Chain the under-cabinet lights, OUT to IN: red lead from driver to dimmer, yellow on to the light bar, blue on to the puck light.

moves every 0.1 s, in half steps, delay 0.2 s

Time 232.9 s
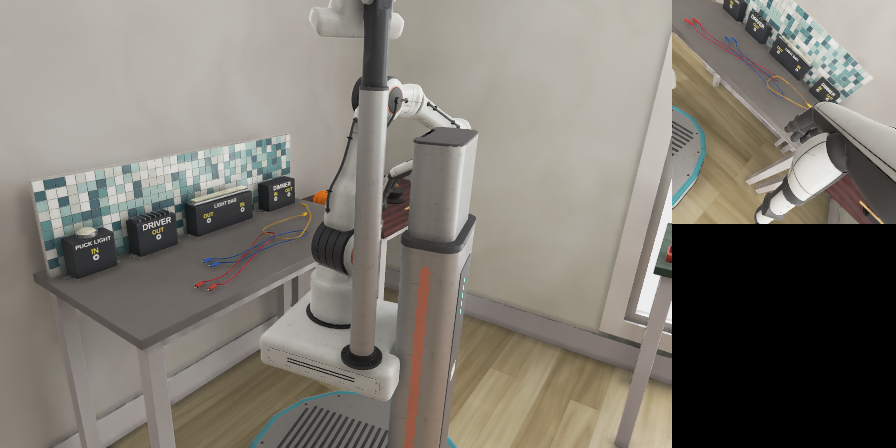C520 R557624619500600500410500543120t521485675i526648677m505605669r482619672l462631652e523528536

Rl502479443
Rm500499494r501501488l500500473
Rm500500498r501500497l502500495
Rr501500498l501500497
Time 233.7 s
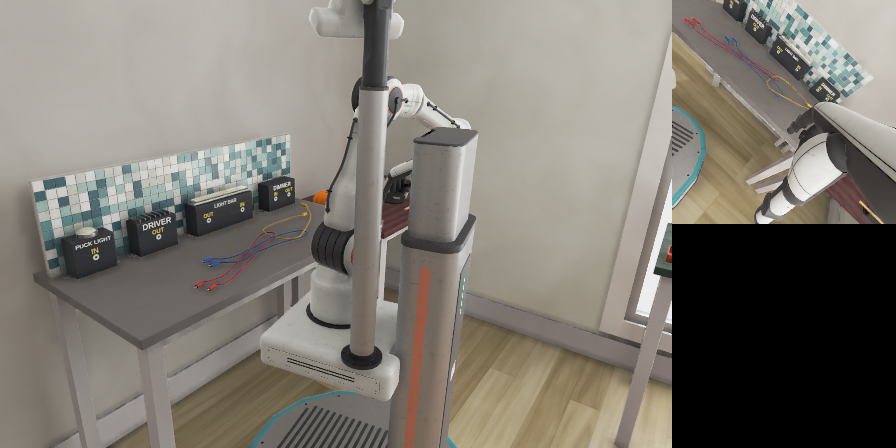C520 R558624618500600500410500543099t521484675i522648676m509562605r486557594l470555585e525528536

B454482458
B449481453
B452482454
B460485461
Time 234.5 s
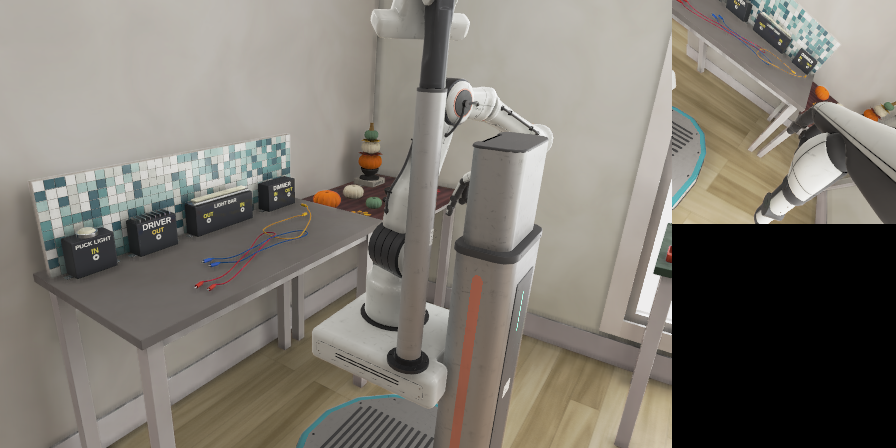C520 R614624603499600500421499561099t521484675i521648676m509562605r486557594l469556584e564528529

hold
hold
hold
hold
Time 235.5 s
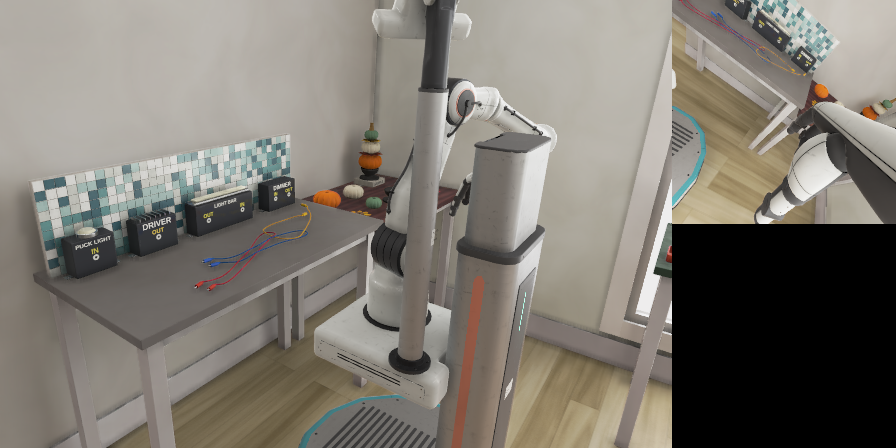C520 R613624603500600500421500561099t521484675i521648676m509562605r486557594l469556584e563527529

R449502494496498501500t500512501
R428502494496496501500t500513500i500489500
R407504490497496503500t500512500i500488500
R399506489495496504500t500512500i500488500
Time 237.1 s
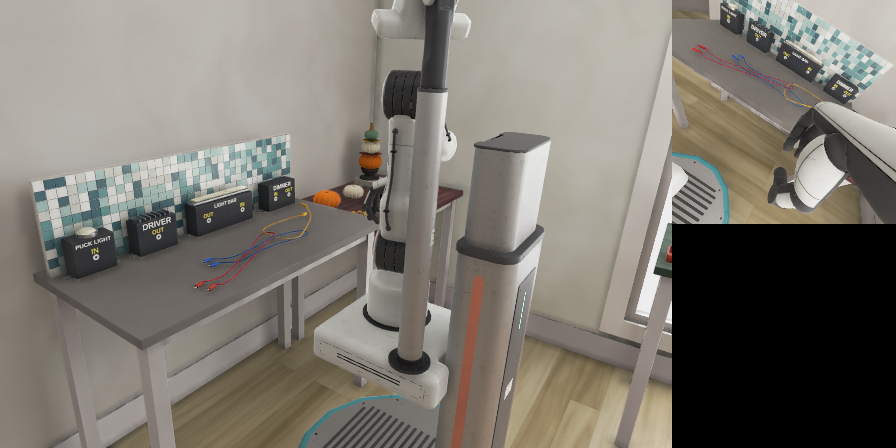C520 R534629594494598484415503552015t524539655i525589657m509562605r486557594l469556584e536523503

R398508476496496506500t500501500
R398506474496498506500t500502500
R396506471496498508500t500500499i500498499
R400504469496496508500t501503498i501496498m500500498r500501497l501500498
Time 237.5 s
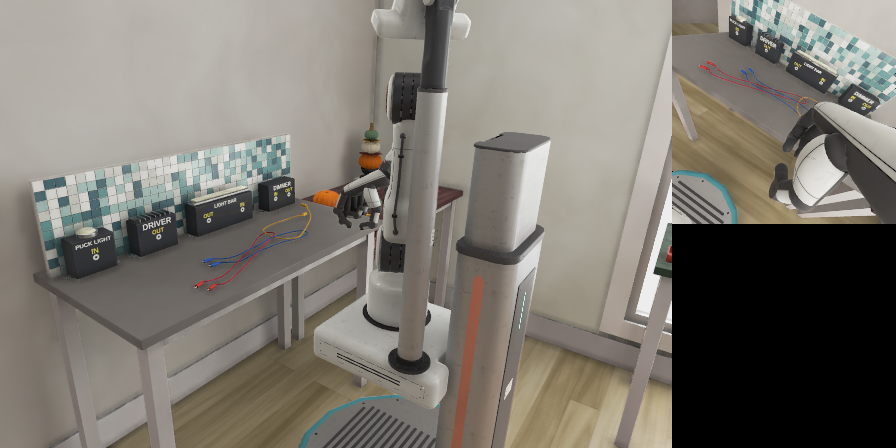C520 R511631588492597479413504549011t524542655i525588657m509562605r486557594l469556584e538524497

R399506466494496508500t500501500i500499500m500500501r500501500l501500500
R401506465494498508500t500503500i500498500m500500499r500500499l501500499
R401506460494498508500t500501501i500502501m500500501r499500501l500500501
R403506458494498508500
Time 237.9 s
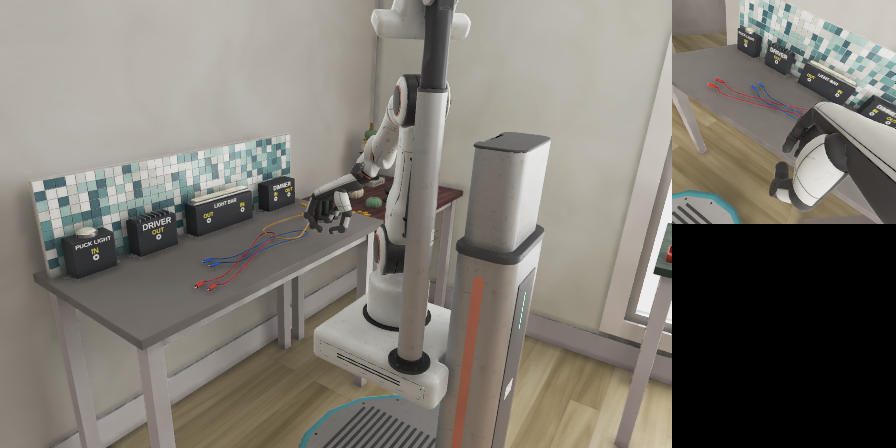C520 R489632581490596474411503546008t524545654i525587656m509561605r486557593l470556584e542524495

R404506457494496506500r500500501
R406506457496496506500
R404506455494498508500i499500500
R404504455494498508500
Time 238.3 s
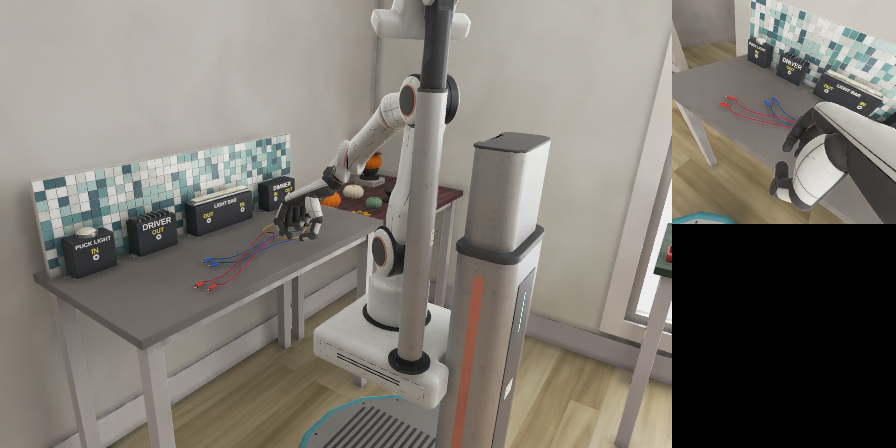C520 R468634571489595469410503543008t525545655i525588657m509561605r486557594l470556584e546524499

R404504457494498508500
R402504456494498508500
R401506454494498508500
R404506455494498508500
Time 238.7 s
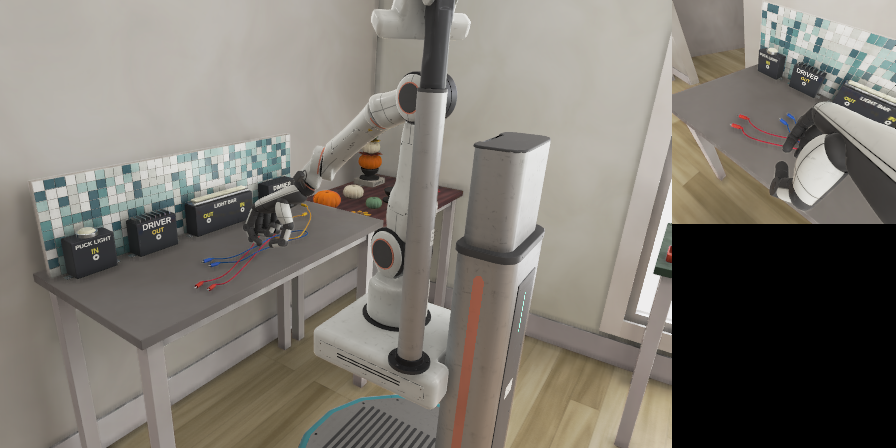C520 R444636560487592464408502540008t525545655i525588657m509561605r486557594l470556584e544523507

R416506460494498506500
R427504466494498506500
R448500478
R468498488498500505500
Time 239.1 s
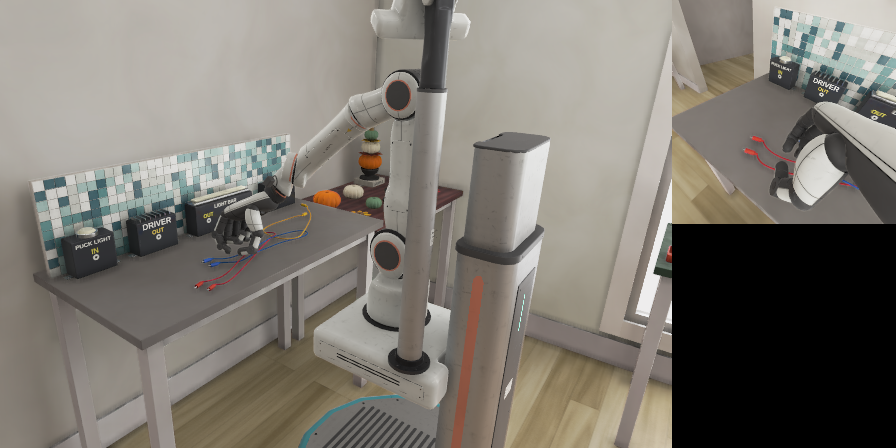C520 R428637552486591460407502538008t525545655i525588657m509561605r486557594l470556584e537523515

R485498495
hold
hold
hold
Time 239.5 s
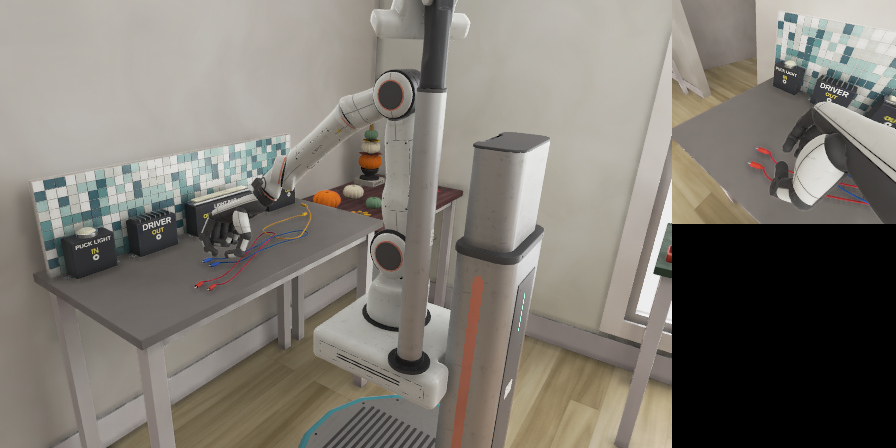C520 R424638550484590460407501537008t525545655i525588657m509561605r486557594l470556584e535523516

R500498500
hold
R499502498
R497510492
R494524483
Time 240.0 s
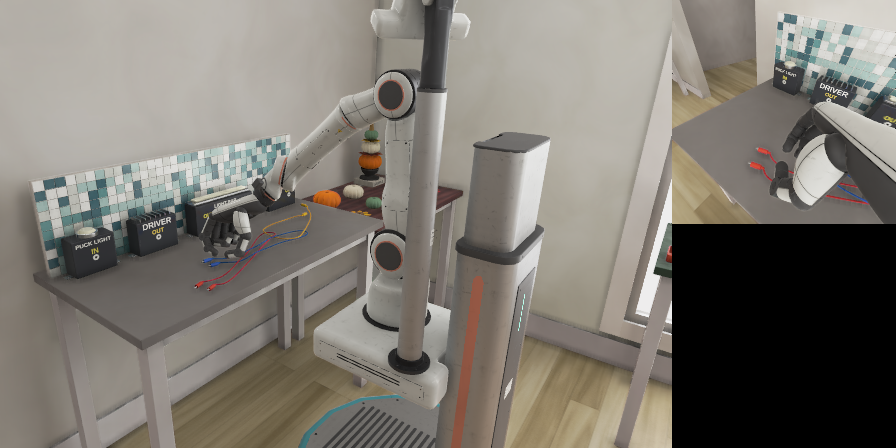C520 R424638550484590460407500538008t525545655i525588657m509561605r486557594l470556584e535523516

R489538470
R487546464
R488548466500498500500
R491540475
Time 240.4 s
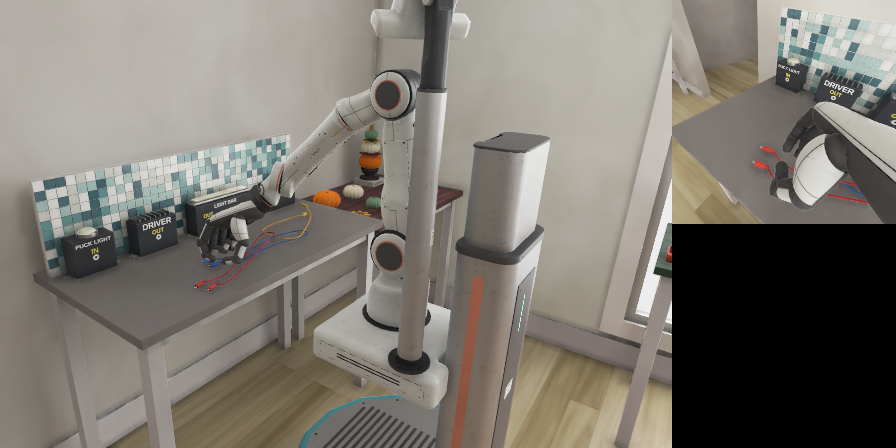C520 R422644545484590459407501538008t525545655i525588657m509561605r486557594l470556584e531523518

R497532486
R501524496
R500520500
R500514500
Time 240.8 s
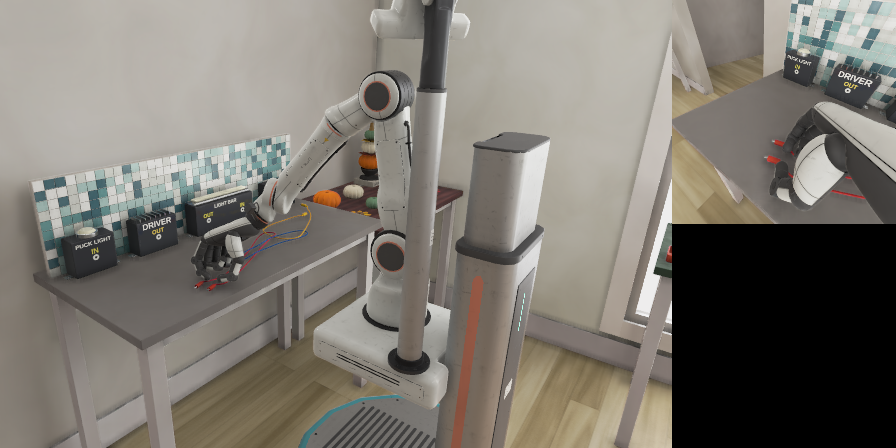C520 R420653540485590459407501537008t525545655i525588657m509561605r486557594l470556584e526524521

hold
hold
hold
Rt500501500i500499500
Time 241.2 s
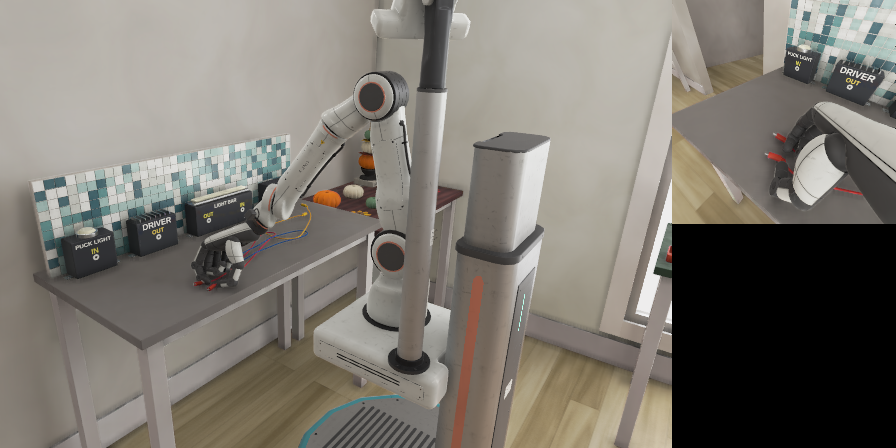C520 R420655540484590459407501537008t525545654i525588656m509561605r486557594l470556584e524525522

Rt500505500i501495500
hold
Ri500495500
Rt499502500i500495500
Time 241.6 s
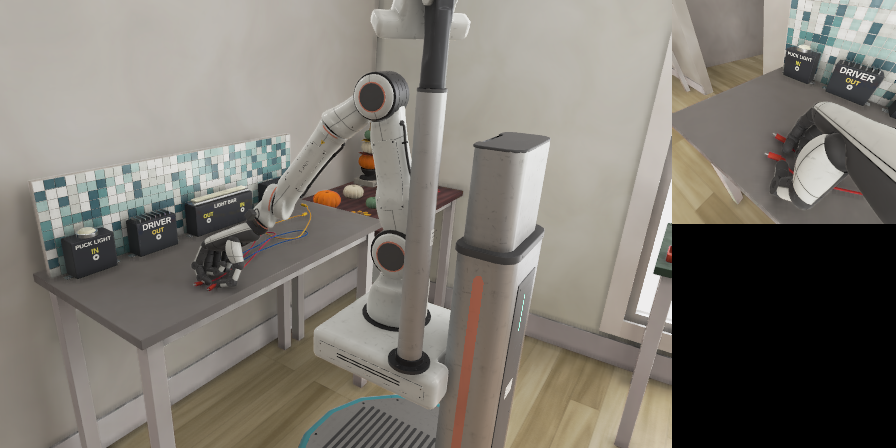C520 R420655540484590459407501537002t525549654i526584656m509561605r486557594l470556584e524525522

Rt499502500
Rt499503500i500495500
Rt500503500i501495500
Rt500504500i501495500
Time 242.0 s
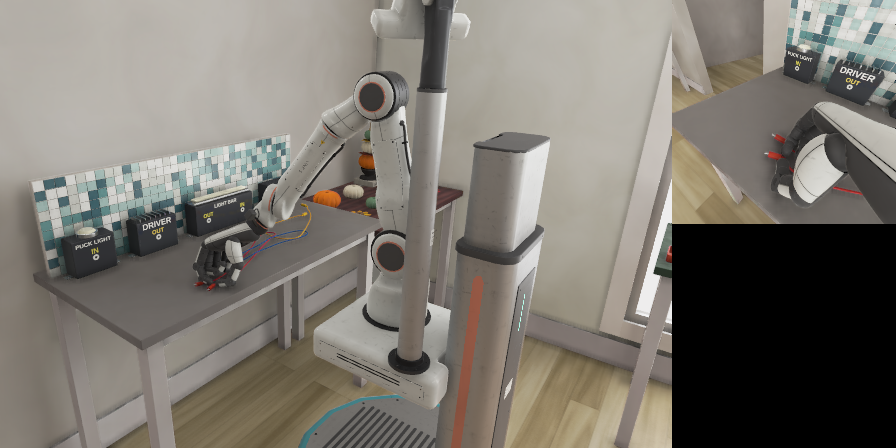C520 R420655540485590459407501537000t525551654i526580657m509561605r486557594l470556584e524525522

Rt500504500i501495500
Rt499500500i500499499
Rt500503498i500496497m500500499r500500498l500500499
Rt500506497i501493496m500500495r500500496l501500496
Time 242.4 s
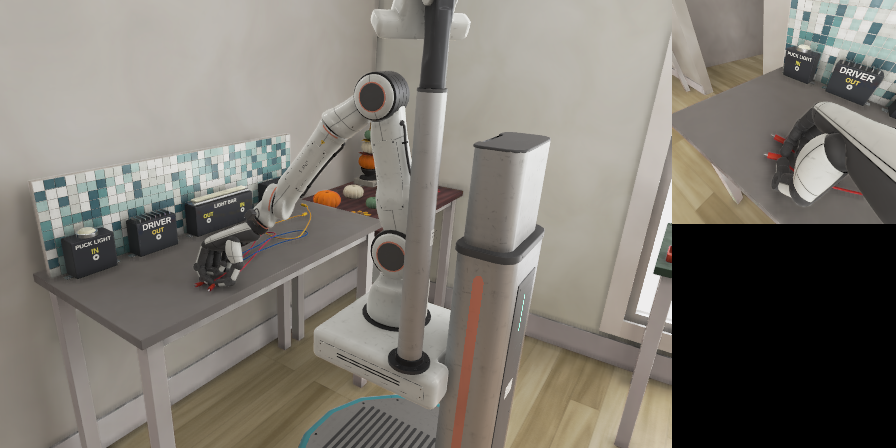C520 R420655541485590459407501537000t525553655i527577657m509561605r486557594l470556584e524525521

Rt500507497i501492496r500500496l501501496
Rm500500495r500500496l501501496
Rm500500495r500500496l501501496
Rr500500496
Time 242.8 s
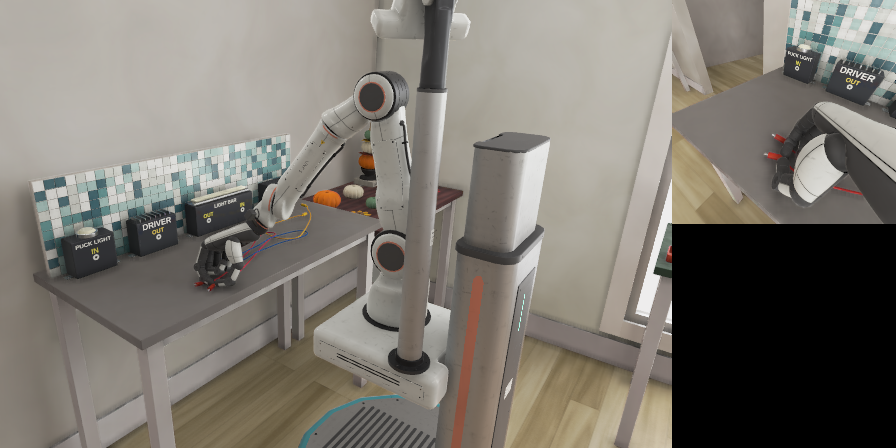C520 R420655540485590459407501537000t525553654i526576657m509562600r486557589l470556580e524525522

Rm500500496r500501496l500501497
Rm500500496r499501496l500501497
hold
R502494499m500501496r499501497l500501497
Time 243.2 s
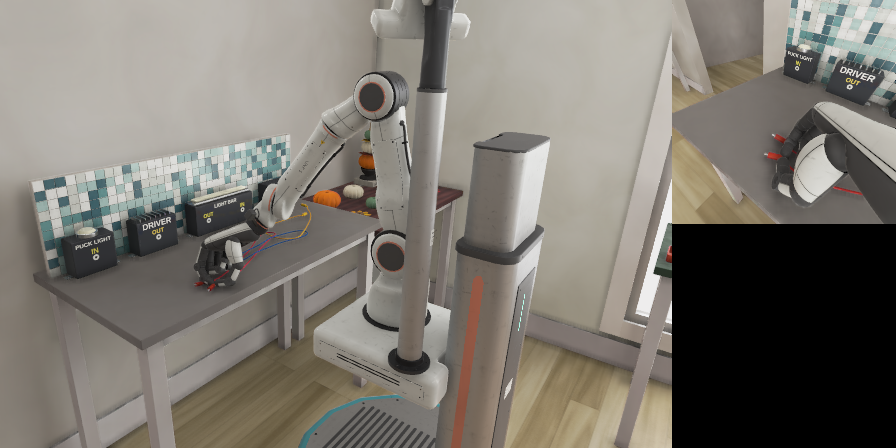C520 R420655540485590459407501537000t525553654i526576657m509562594r486557584l470558576e524525522

R504482499
R502466499499502498500t500506498i501494497m500501497r500502498l500501498
R499454504500504494500t501504498i501496498m500501499r500502499
R487460517500506487500m500501501r500502500l500500501
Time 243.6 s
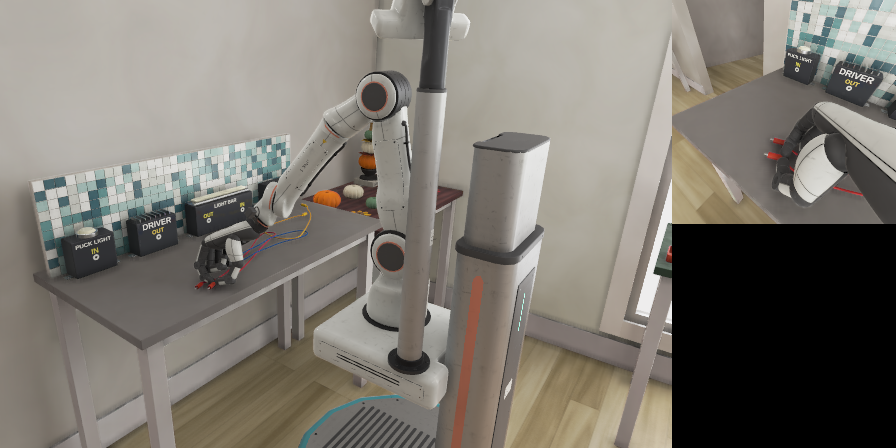C520 R420652540485590459407501538000t524553655i526576657m510563590r486559581l469559573e527524520

R475478530502510480500t501505498i501495498
R465490540501516478500t500506498i501494497r500501500l501500500
R458490551502524480500m500500499r500501499
R456490556503530484500t500507497i501493496
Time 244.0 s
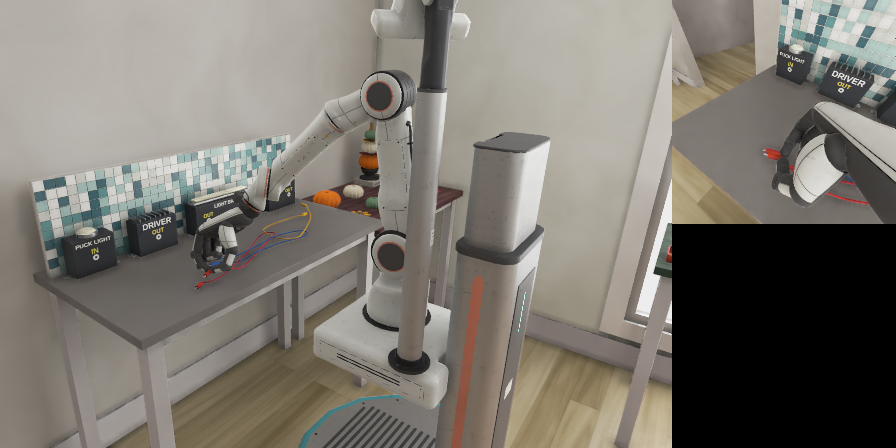C520 R416646546493592460411512545000t525553655i526576657m510564591r486560581l469559573e526524520

R458490555500532487500t501508496r499501499
R461492552496534489500
R467494545496534489500
R472494540496534489500
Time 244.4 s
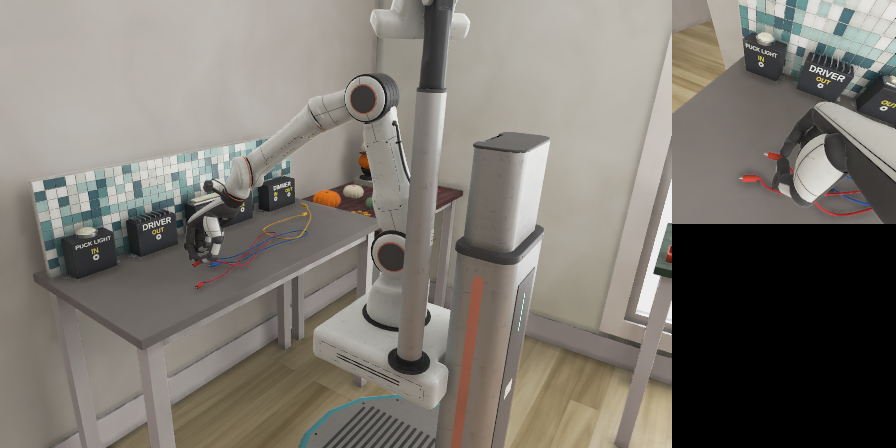C520 R405644559493591460428524566000t524553655i526576657m510564589r485561580l469559573e517526524

R476494534497534486500
R480496528497534486500
R481496524500536489500
R483496523503536490500
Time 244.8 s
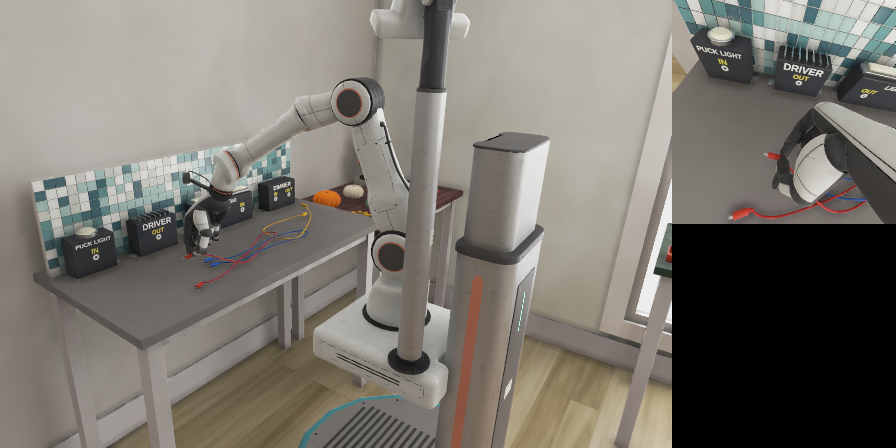C520 R400643565492591459447531579000t524553655i526576657m510564589r485561580l469559573e510529527

R486494520505534490500
R487494517505534490500
R488496515506536492500
R489496512508534493500
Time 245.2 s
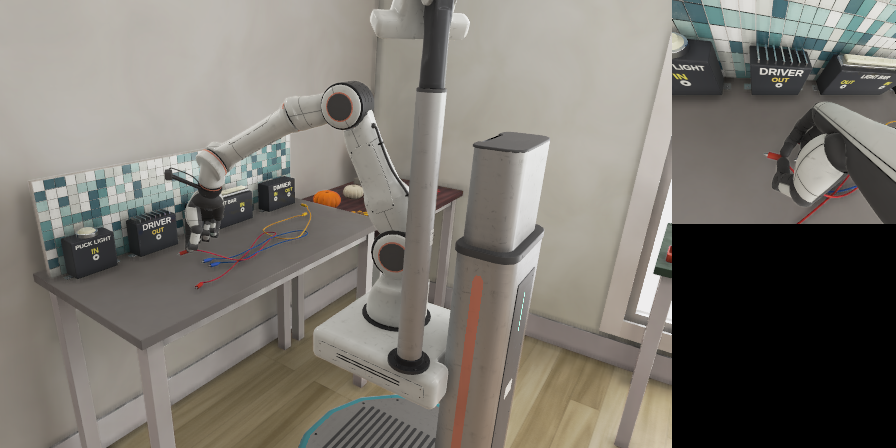C520 R396643571488592463472532590000t524553655i526576657m510564589r485561580l469559573e505531527

R489496512509534495500
R491496512510534499500
R491498512512536498500
R491496510515534499500
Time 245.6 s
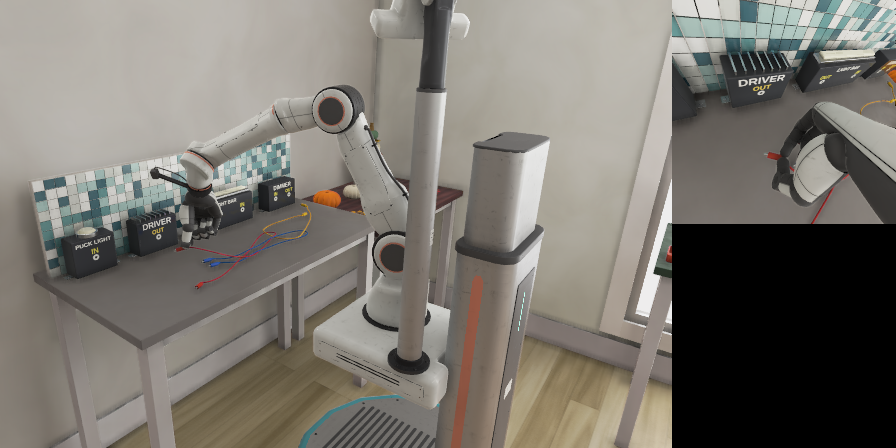C520 R393642575482595474501526597000t524553655i526576657m510564589r485561580l469559573e500533527

R491496510515534501500
R494496508513534502500
R494498508514532504500
R492500507515530505500
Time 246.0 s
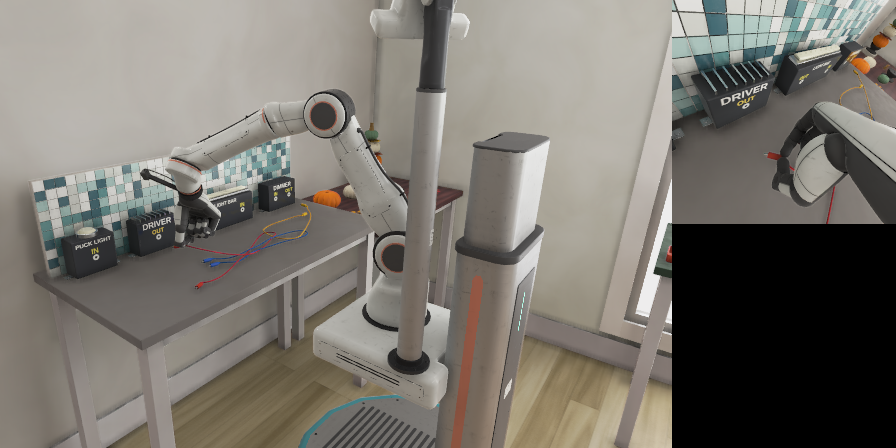C520 R391642578478597488523517596000t524553655i526576657m510564589r485561580l469559573e495536525

R493500509517530507500
R494500508517532507500
R494500508518532509500
R491500510518528509500
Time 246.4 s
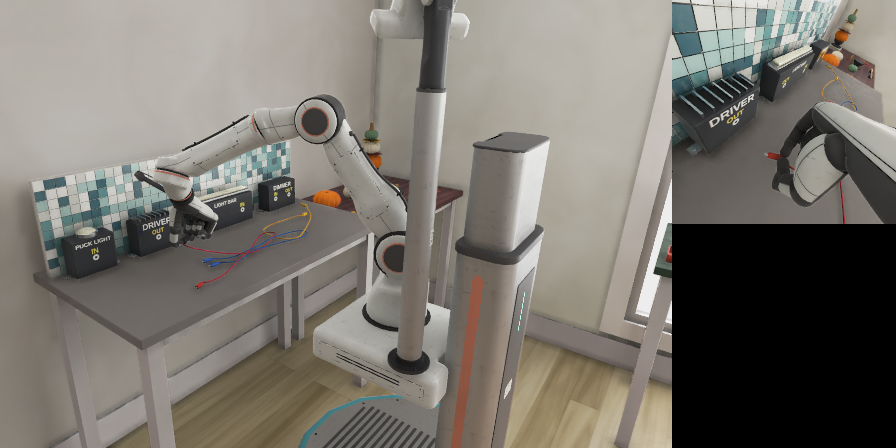C520 R388642581472596506545507589000t524553655i526576657m510564589r485561580l469559573e489539523

R484504514515526507500
R477506519513524506500
R467508526510516505500
R463506532505508502500
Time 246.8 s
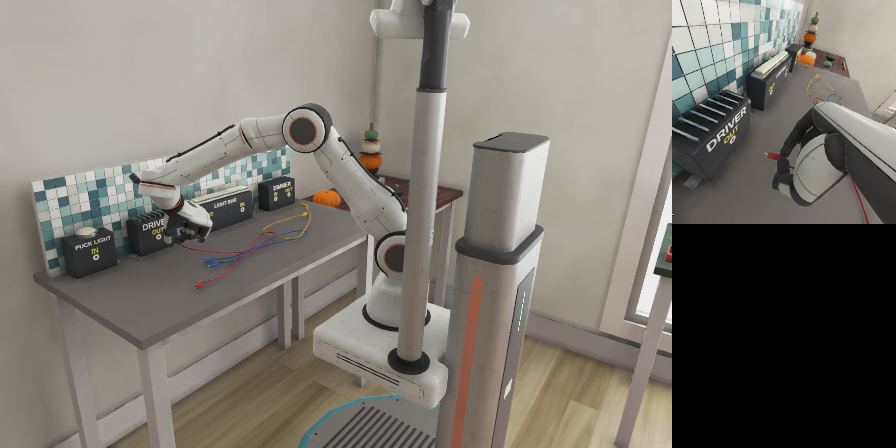C520 R383643585470592525563500577000t524553655i526576657m510564589r485561580l469559573e481545523

R469504528
R481502517
R492500507
Rt501507497r500500499l500500499
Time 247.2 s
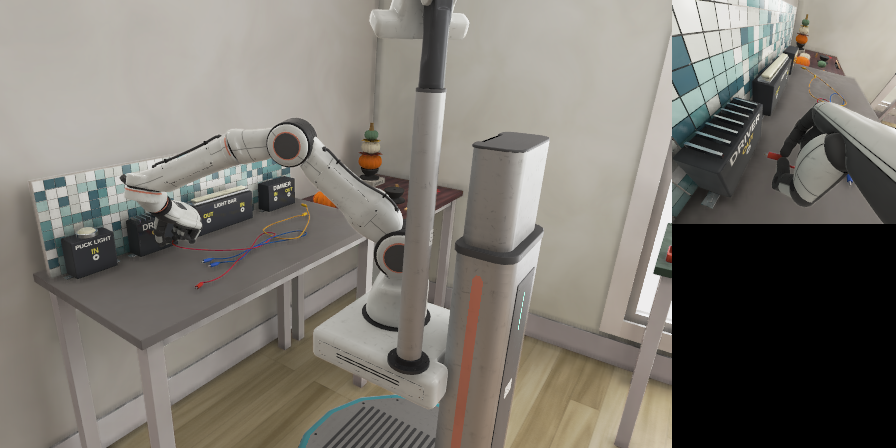C520 R378644590471592526565499576000t524553655i526576657m510564589r485561580l469559573e474553525

Rt501504498i501495498
Ri501496498m500500502r500499501l501499501
Rr500499502l501499503
Rt500504498m500499503r500499503
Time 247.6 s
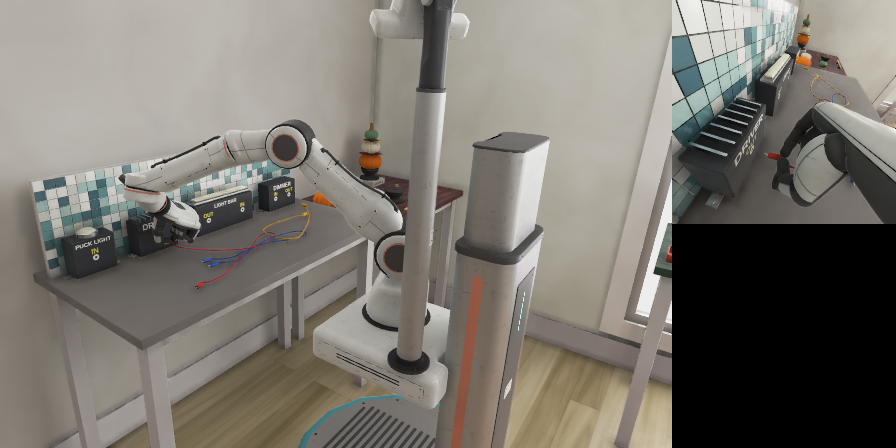C520 R377644590470592526565499576000t524553655i526576657m510564590r486561580l469559572e474553525

R504496501
hold
R503496501
hold
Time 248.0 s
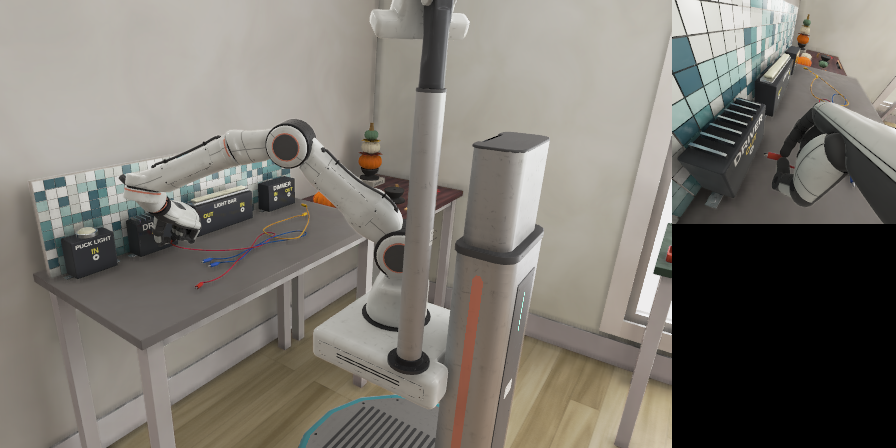C520 R377644590470592526565499576000t524553655i526576657m510563593r486560583l469558575e475552525

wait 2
R497498503500502500500
R492500507497504499500
R486502514497506497500
R484500516497506497500
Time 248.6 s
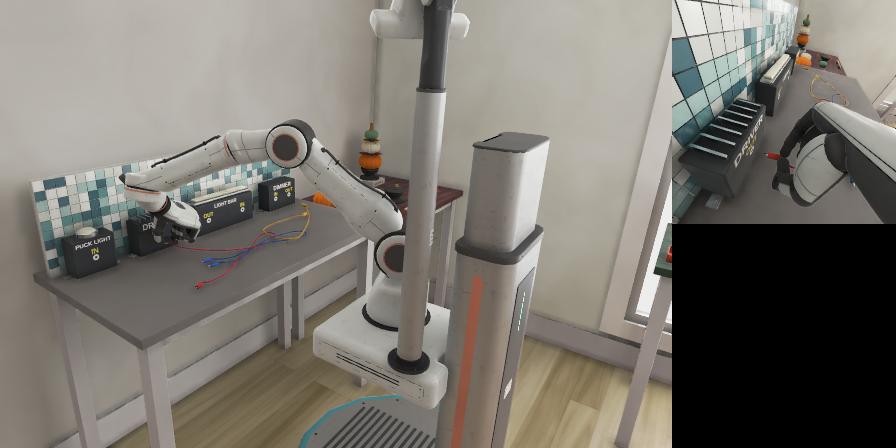C520 R377644591470592526566499575000t524553655i526576657m510563593r486560583l469558575e473554526

R486500514497504497500m500500501l501500501
R491498510t501505498i501495497m499500500l501500500
R492498507i501496498m500501499r500501499l501500499
R494498506501500502500t500504498r500500499l501500500
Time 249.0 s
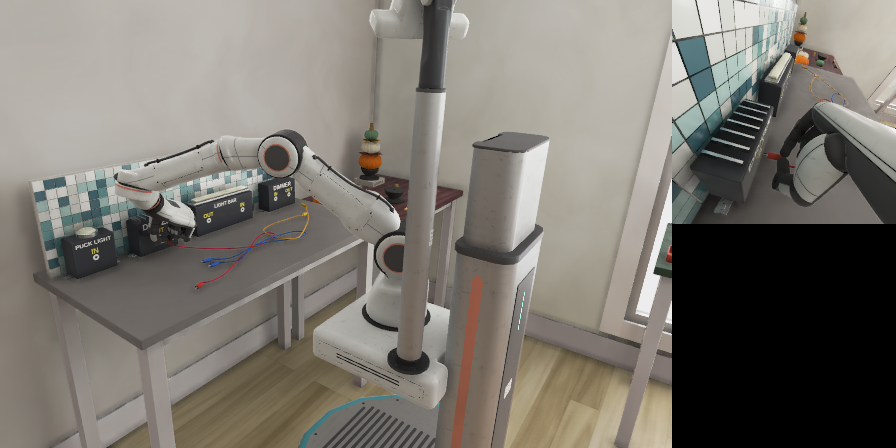C520 R373645594474593525568499573000t524553655i526576657m510562593r486560583l469558575e469561528

R497496503m500500501
Ri500495497m500500501
Rt501505498m500500499l500500499
Rt501506498i501494497m500501498r500501498l500501499
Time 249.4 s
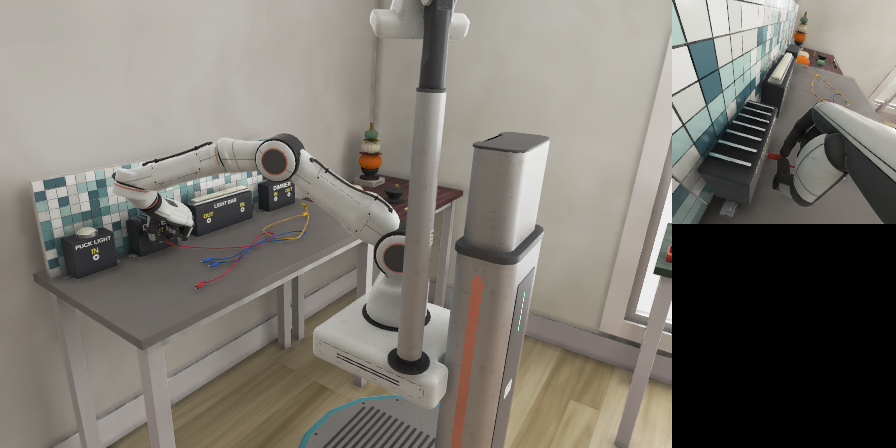C520 R372645595474593525569500573000t524553655i527576657m509563593r486560582l470558575e468561528

Rt502508497i502492496m500500498
R496500506t503514493i503487492m499500500r500501500
R491500510t503519490i504481489r499500500
R488500513i503481488m500500499r500500499l500500499
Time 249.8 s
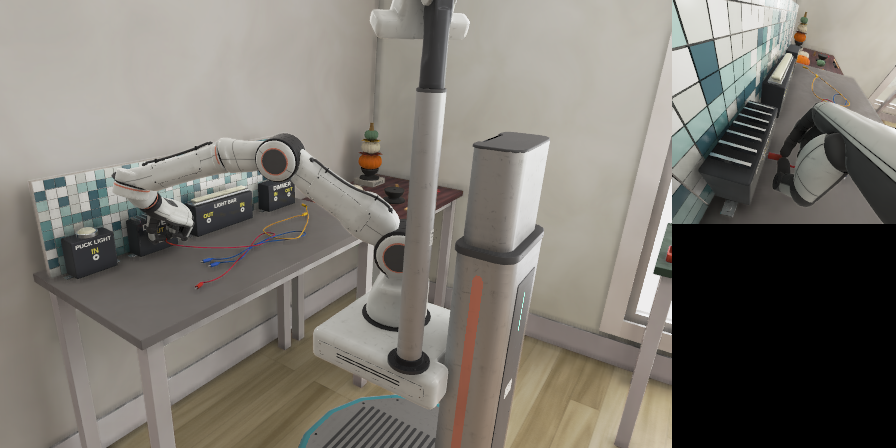C520 R372645595473593525569500573000t524553655i527576657m509564591r486561581l469559574e468562528

R489498512
Rt504519490r500501498
R493498511m500501499
hold
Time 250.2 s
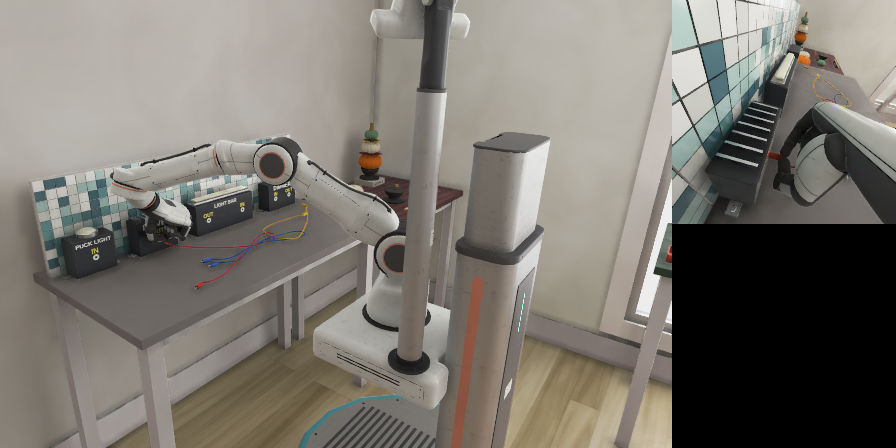C520 R370645595474593525569500573000t523554655i526576658m509563590r486561580l469559573e466564529

hold
R498498507
R505498502
R504498501t503514493i503487492m500499503r500499502l501499502
Rt502503497i501499496m500496507r500495505l502496504
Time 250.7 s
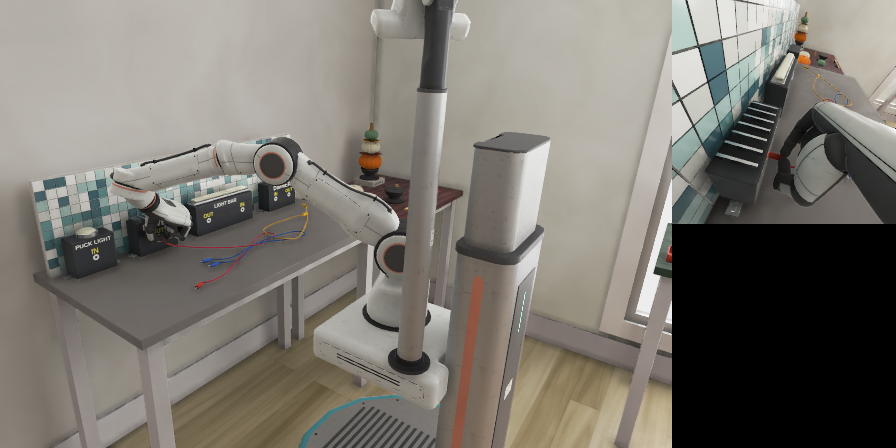C520 R371645595473593526568500573000t523553655i526576657m509564589r486561580l469559573e467563529

Rt501496500i499508499m500497512r500497512l501497510
Rt500495500i498509500m500501510r500498510
Rt500494501i498508501m500501508
Rt500497500i499503500m500500503r500500503l501500503
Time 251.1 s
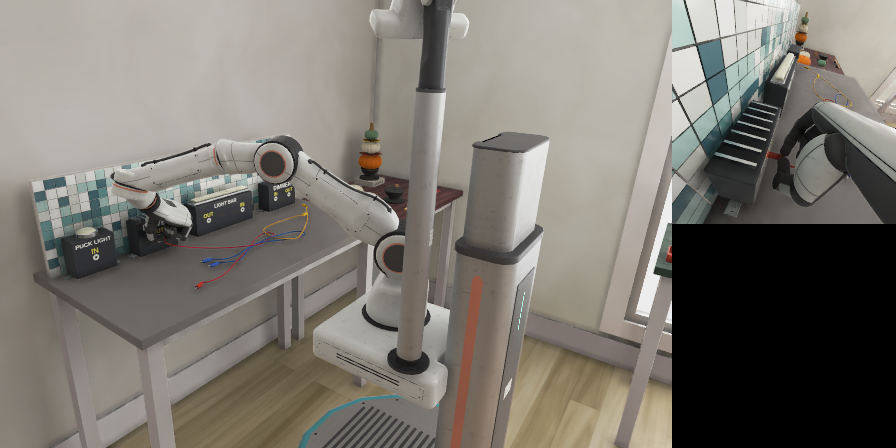C520 R371645596473593526568499573000t524552654i527581656m509561600r486557589l469555580e467563529

Rt500499500i499500500m500500502
Ri500499500
Rt500501500
hold
hold
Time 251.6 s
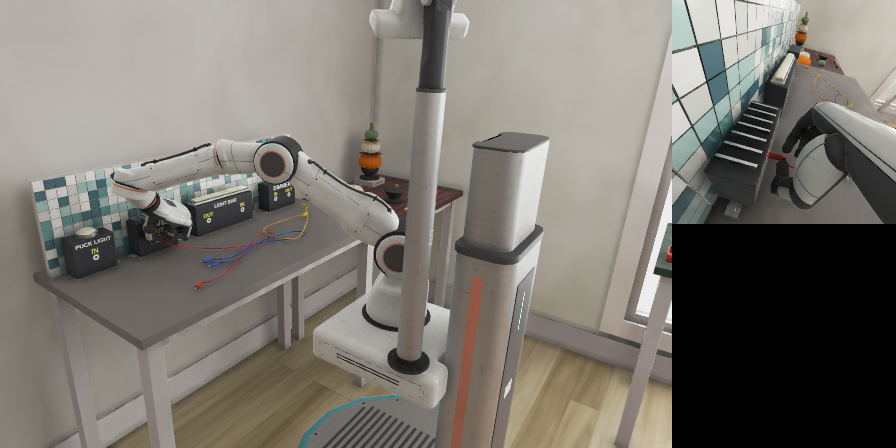C520 R371645596474593525568500573004t524548655i525586657m509562605r486557594l470555585e467563529

R508488497t500494500i499505500
R513478493t500493500i499506500
R526464483
R539460472
R549462464497496499500
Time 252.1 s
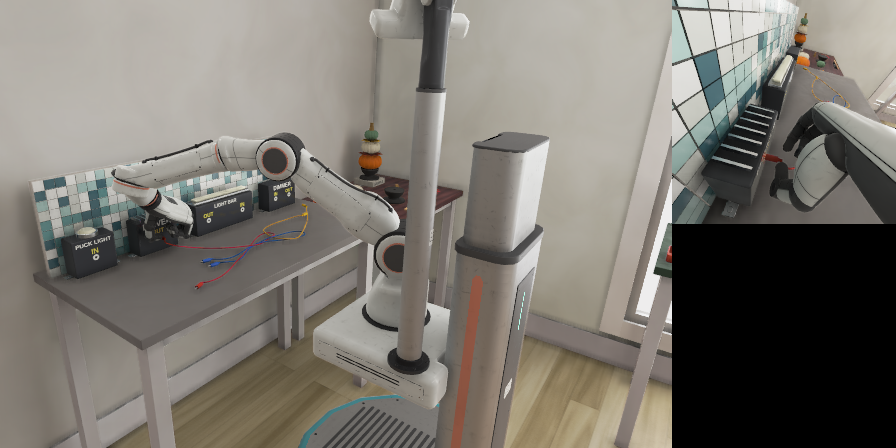C520 R373641594473593525568500573013t524542655i524591657m509562605r486557594l470555585e470559528

R549472466497488497500t500503500i500497500
R535486479494478494500t500506499i500498499l500500499
R521494488489472493500t500503500i500498500l501500500
R513500495487468492500t500502499i500498499l500500499
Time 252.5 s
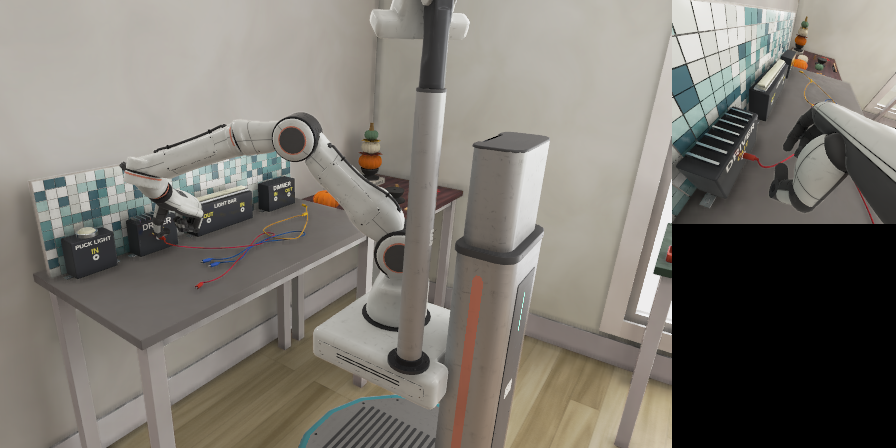C520 R382635587473594521561500579010t524545654i525590657m509562605r486557594l470555584e481546524

R511498496487466492500t501503499i501495498m500500497r500500497l500501497
R511498496487466494500t501507497i501492496m500499495r500500496l501500496
R511498494490468495500t501506498i501494498r500500496l501501496
R513498493490466497500t499496502i499503502m499500503r500500503l500500503
